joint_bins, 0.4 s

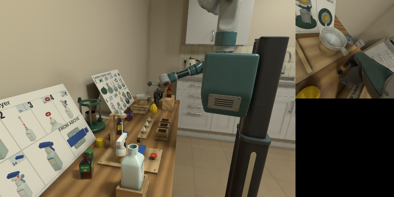R joints 91 85 -112 110 43 -67 94, 463 -465 33, 0 0 -100, 60 -80 0, 16, tips 15 25 124, 15 69 126, 7 43 74, -10 40 66, -21 39 59. Torso joints 649. Base. Camera 73 730 420, 35 -90 -27, -93 -37 3

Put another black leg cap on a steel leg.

130 125 118 125 124 134 134 44 128 128 128 128 128 128 128 128 128 128 128 128 128 128 128 130 128 128 128
